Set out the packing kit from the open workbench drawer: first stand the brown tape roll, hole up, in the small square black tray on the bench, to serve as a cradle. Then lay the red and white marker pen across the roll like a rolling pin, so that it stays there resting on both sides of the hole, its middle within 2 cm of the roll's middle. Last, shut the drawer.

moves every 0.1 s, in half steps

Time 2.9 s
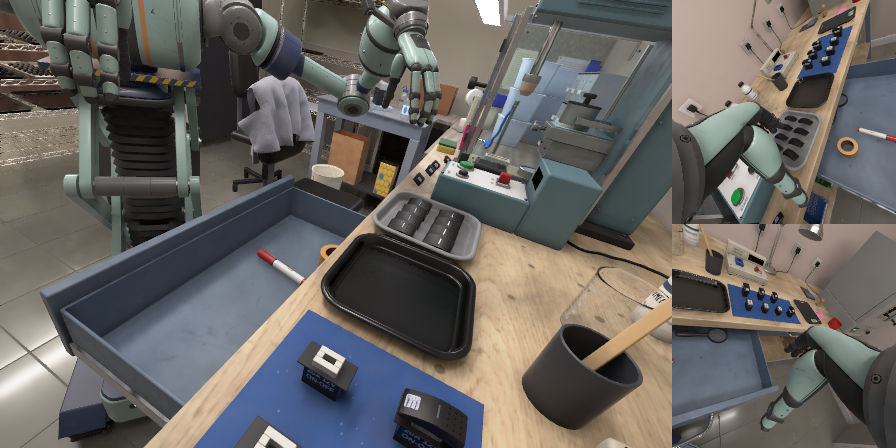C531 R433522344499600499536500407096t515488623i521606624m504606625r487607622e350481334 L533524405500600501463499593096t515512623i521394624m504394625r487393622e514532487

R498498502 L500500504
L494504502500502500500t500497501i500503501m500504500r500504500
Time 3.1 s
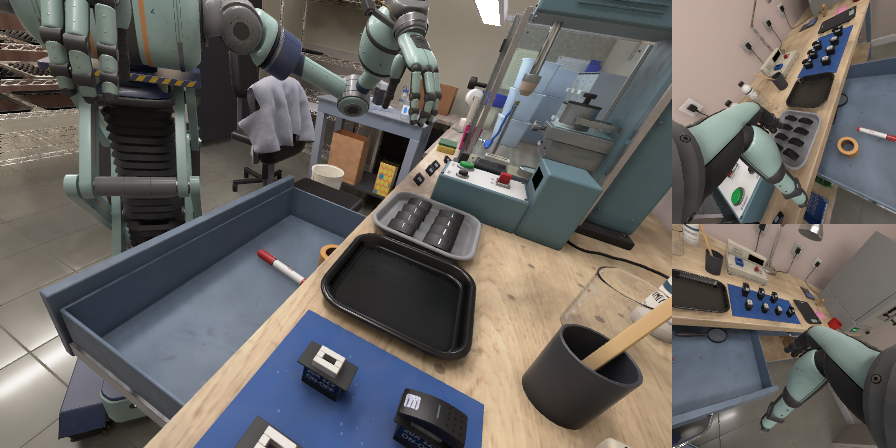C531 R433522344499600499536500407096t515488623i521606624m504606625r487607622e350481334 L533524405500600501463499593096t515512623i521394624m504394625r487393622e514532487

L488512497500504498500t500496501i500505501m500505500r500505500
L479530490500510498500t500495501m500505500r500505500
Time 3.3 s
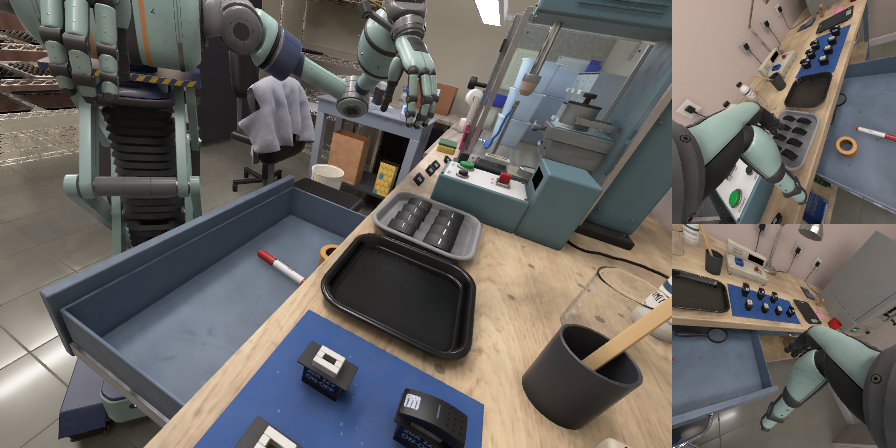C531 R433522344499600500536500407096t515488623i521606624m504606625r487607622e350481334 L531526404501600501465499594095t515509624i521399625m504398625r488398622e514533487

L469550484498518496500t500495500i500504500m500505500r500505500
L460570477498522494500t500493501i500503501m500502500r500503500
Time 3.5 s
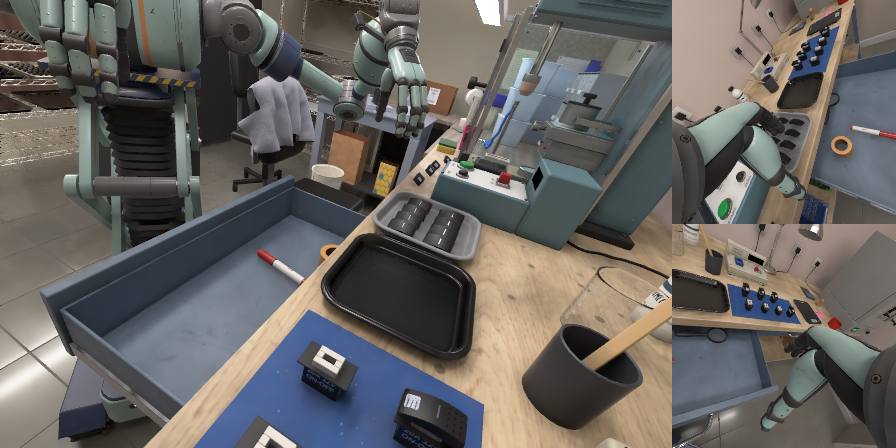C531 R433522344499600500536500407096t515488623i521606624m504606625r487607622e350481334 L528533402503600501472500596089t515505624i521401625m504401625r488401622e512536487

L452580472498526494500t500482502i500510501m500505500
L448584470500528494500t500501500i500501500m500501500
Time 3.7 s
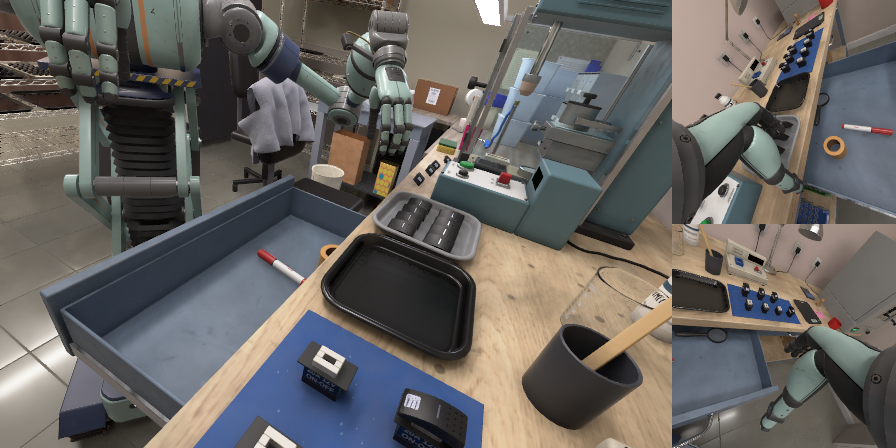C531 R433522344499600500536500407096t515488623i521606624m504606625r487607622e350481334 L524539400504600501479500598081t515499625i521404626m504402625r488401622e509541488

L448584470500528494500
L450586470499528492500
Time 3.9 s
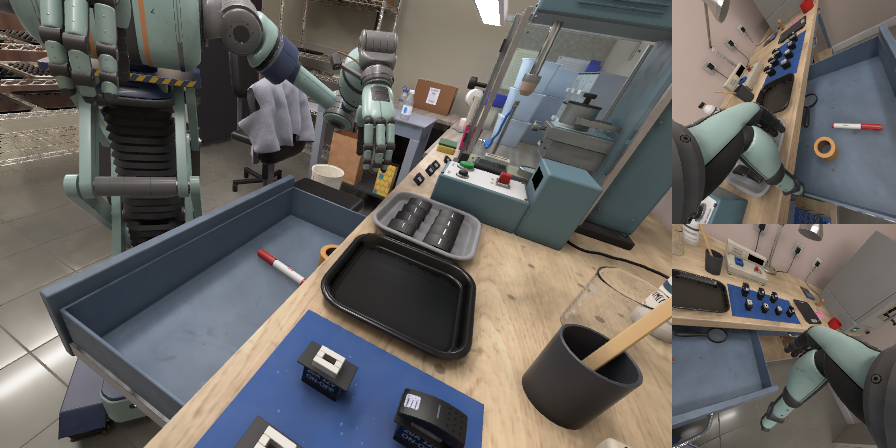C531 R433522344499600500536500407096t515488623i521606624m504606625r487607622e350481334 L518550395507600501491500600085t515503625i521403626m504402625r488401622e507544489

L452586470499528492500t500503499
L458588469498528494500
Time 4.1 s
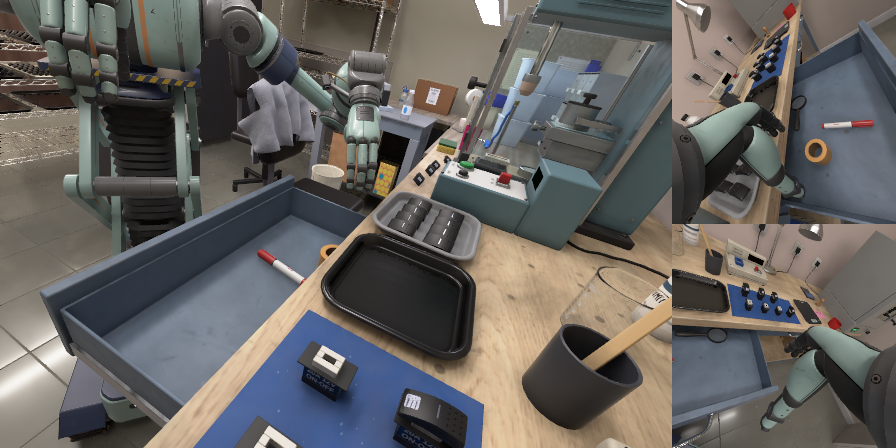C531 R433522344499600500536500407096t515488623i521606624m504606625r487607622e350481334 L513560392510599499501500600087t515504624i521403626m504402625r488401622e505547490

L465590465498528494500
L475592464498528494500
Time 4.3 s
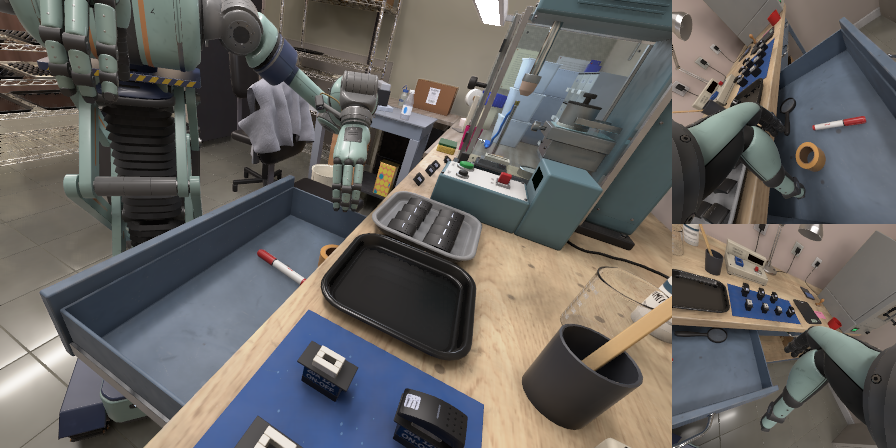C531 R433522344499600500536500407096t515488623i521606624m504606625r487607622e350481334 L510569388512599498512500599087t515504624i521402626m504402625r488401622e504549490

L487590463499528492500
L497582466498526494500
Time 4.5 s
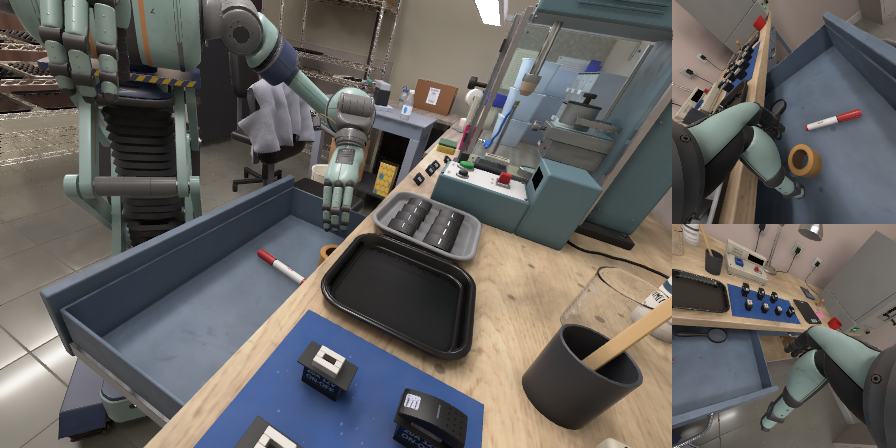C531 R433522344499600500536500407096t515488623i521606624m504606625r487607622e350481334 L509579383515599497522500598087t515504624i521402626m504402625r488401622e503550489

L502568472498522494500
L506548480498514496500
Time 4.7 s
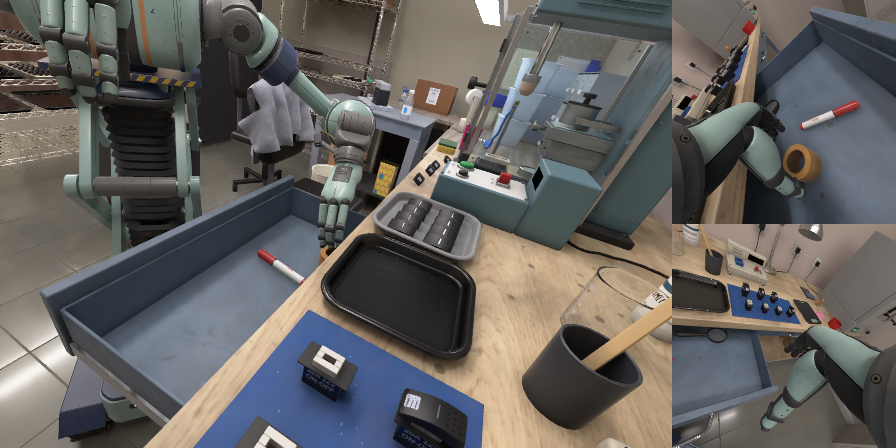C531 R433522344499600500536500407096t515488623i521606624m504606625r487607622e350481334 L509586380516599495529500596087t515504624i521402626m504402625r488401622e504551487

L505530488498508498500
L502514494498504500500
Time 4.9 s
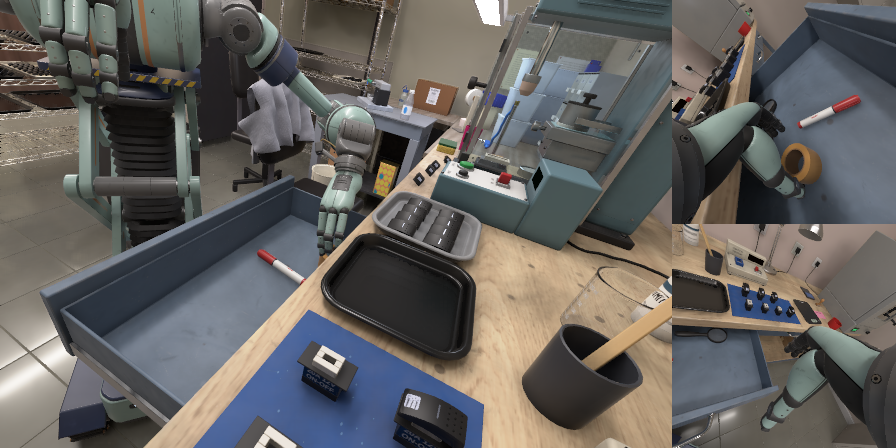C531 R433522344499600500536500407096t515488623i521606624m504606625r487607622e350481334 L510589379516598495531500595087t515504624i521402626m504402625r488401622e504551486

L500504500500502500500
hold
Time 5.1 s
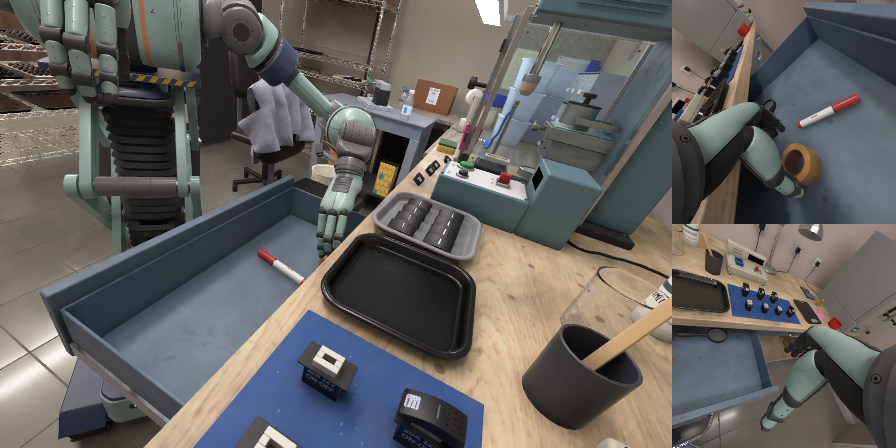C531 R433522344499600500536500407096t515488623i521606624m504606625r487607622e350481334 L510589379516598495532500595087t515504624i521402626m504402625r488401622e504552485

hold
hold
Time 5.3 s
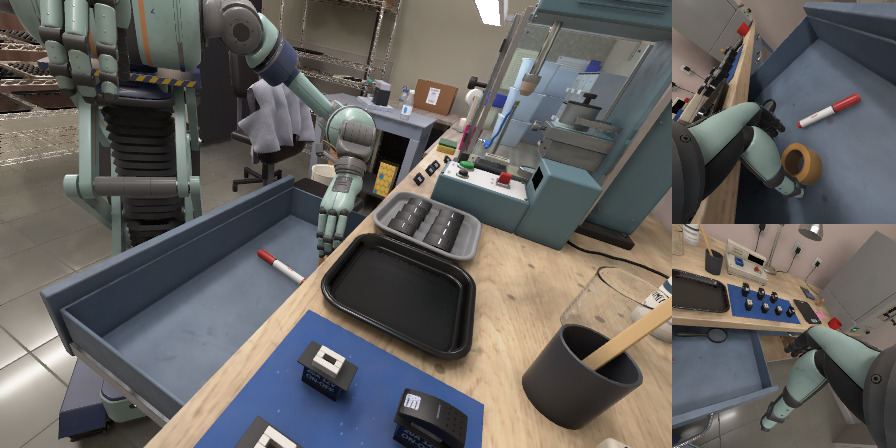C531 R433522344499600500536500407096t515488623i521606624m504606625r487607622e350481334 L510589379516599495532500595087t515504624i521402626m504402625r488401622e504551485

hold
L498496506
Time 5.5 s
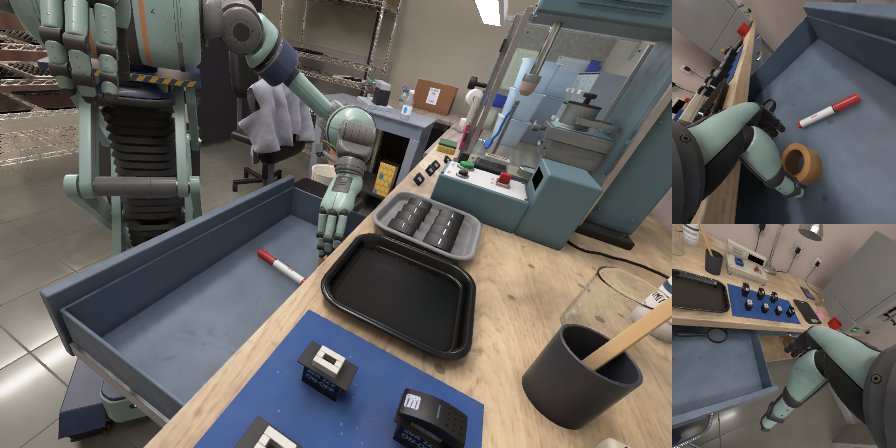C531 R433522344499600500536500407096t515488623i521606624m504606625r487607622e350481334 L510589379516599495532500595087t515504624i521402626m504402625r488401622e504551485

L497496508
hold
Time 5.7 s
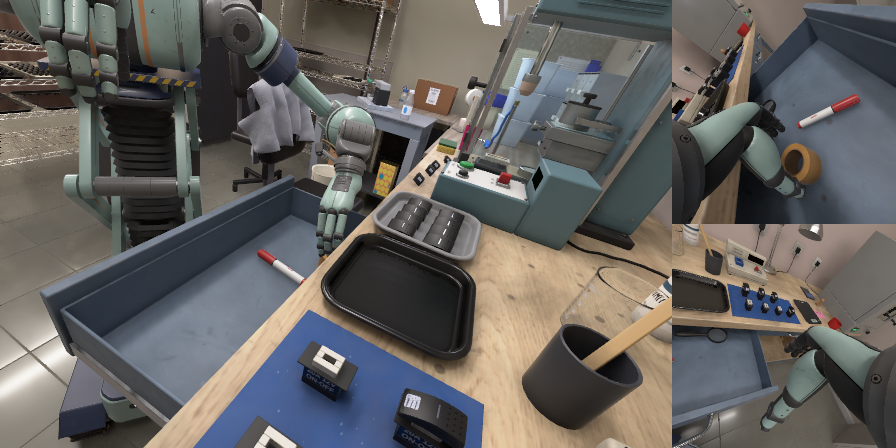C531 R433522344499600500536500407096t515488623i521606624m504606625r487607622e350481334 L510589379516599495532500595087t515504624i521402626m504402625r488401622e504551486

hold
L500500504
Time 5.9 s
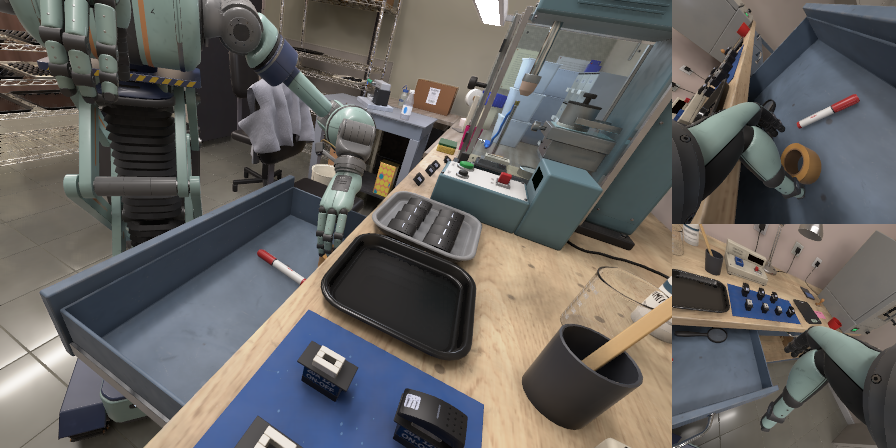C531 R433522344499600500536500407096t515488623i521606624m504606625r487607622e350481334 L510589379516599495532500595087t515504624i521402626m504402625r488401622e504551486

L500510506
L501522510
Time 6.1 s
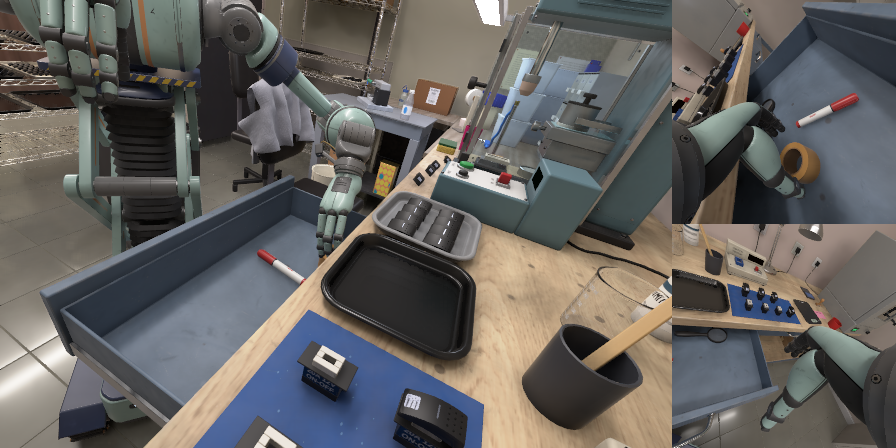C531 R433522344499600500536500407096t515488623i521606624m504606625r487607622e350481334 L510590379516599495532500595087t515504624i521402626m504402625r488401622e504552486

L503540510498502500500
L505548508t500497500i500501500m500502500r500502500
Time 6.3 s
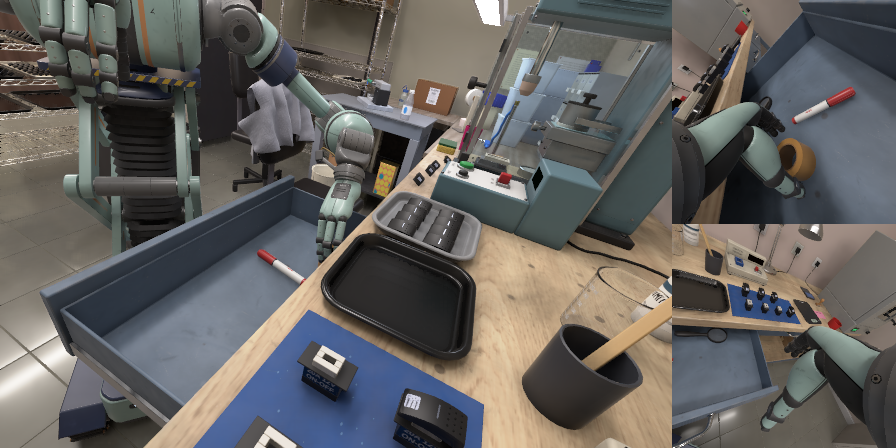C531 R433522344499600500536500407096t515488623i521606624m504606625r487607622e350481334 L510593380516598494532500595087t515504624i521402626m504402625r488401622e503553487

L504542504t500494500i500504500m500505500r500505500
L502528502t500494500m500505500r500505500
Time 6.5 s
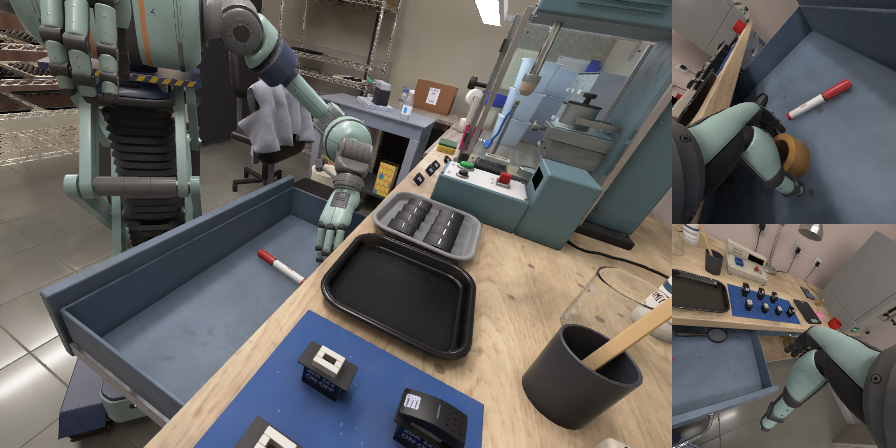C531 R433522344499600500536500407096t515488623i521606624m504606625r487607622e350481334 L511599380516598494532500595079t515500624i521405626m504406625r488405622e501554487

L502514502t500494500i500504500m500505500r500505500
Li500504500m500505500r500505500
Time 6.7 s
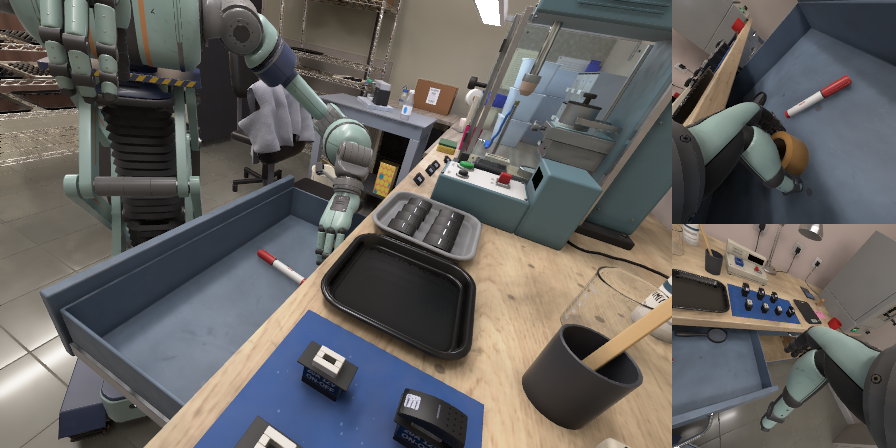C531 R433522344499600500536500407096t515488623i521606624m504606625r487607622e350481334 L511600380516598494532500595074t515497624i521408626m504409625r488408622e501555487

Lr500504500
Lt500497500i500505500m500504500r500504500
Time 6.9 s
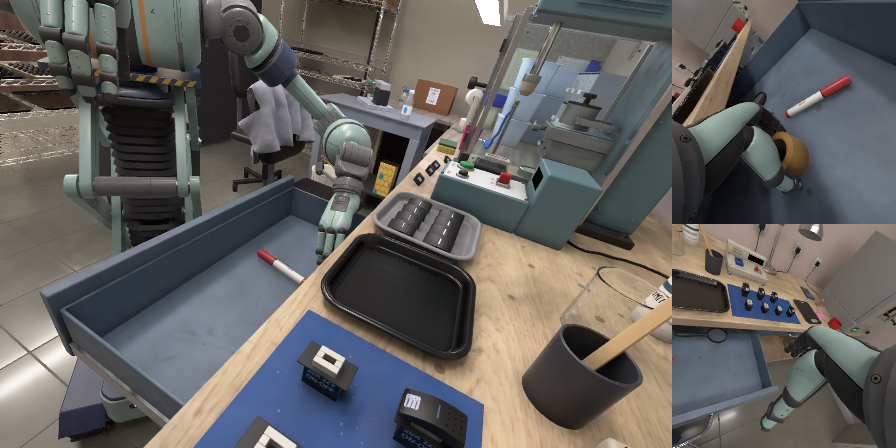C531 R433522344499600500536500407096t515488623i521606624m504606625r487607622e350481334 L511600380516598494532500595070t515496624i521410626m504411625r488410621e501555487

Lt500494500i500507500m500505500r500505500
Li500509500m500505500r500505500
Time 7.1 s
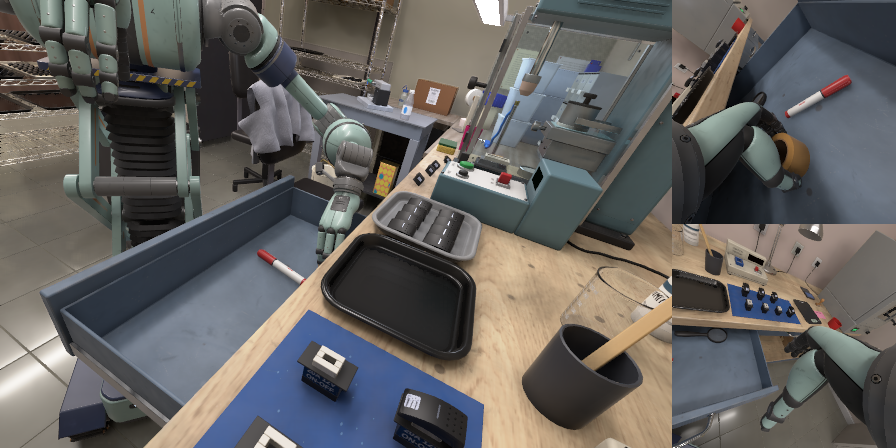C531 R433522344499600500536500407096t515488623i521606624m504606625r487607622e350481334 L511600380516598494532500595062t515492624i521415626m504414625r488414621e501555487

Lt500495500i500504500m500505500r500505500
Lt499500500i500504500m499500500r500505500
